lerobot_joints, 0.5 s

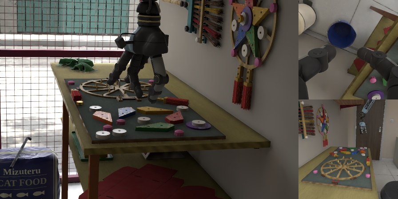R joints 70 55 14 94 -21 34 -134, 418 -616 209, 0 0 -100, 0 100 0, 33, tips 0 -32 175, 30 120 161, 0 25 176, -30 120 161. Torso joints 769. Base. Camera -376 -1630 517, 60 76 -25, 79 -61 5
{"j1.pos": 69.9, "j2.pos": 54.5, "j3.pos": 14.3, "j4.pos": 93.8, "j5.pos": -20.9, "j6.pos": 34.3, "j7.pos": -134.1, "grip.pos": 22, "thumb_x.pos": 0.0, "thumb_y.pos": -31.8, "thumb_z.pos": 174.7, "index_x.pos": 30.3, "index_y.pos": 120.2, "index_z.pos": 161.0, "middle_x.pos": 0.0, "middle_y.pos": 24.7, "middle_z.pos": 176.4, "ring_x.pos": -30.3, "ring_y.pos": 120.2, "ring_z.pos": 161.0, "t1.pos": 768.7, "forward.pos": 0.0, "left.pos": 0.0, "turn_left.pos": 0.0}

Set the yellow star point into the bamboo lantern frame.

{"j1.pos": 70.0, "j2.pos": 54.3, "j3.pos": 14.4, "j4.pos": 93.7, "j5.pos": -20.8, "j6.pos": 34.7, "j7.pos": -134.1, "grip.pos": 31, "thumb_x.pos": 0.0, "thumb_y.pos": -36.4, "thumb_z.pos": 176.3, "index_x.pos": 30.3, "index_y.pos": 125.2, "index_z.pos": 157.0, "middle_x.pos": 0.0, "middle_y.pos": 34.2, "middle_z.pos": 178.5, "ring_x.pos": -30.3, "ring_y.pos": 125.2, "ring_z.pos": 157.0, "t1.pos": 716.7, "forward.pos": 0.0, "left.pos": 0.0, "turn_left.pos": 0.0}
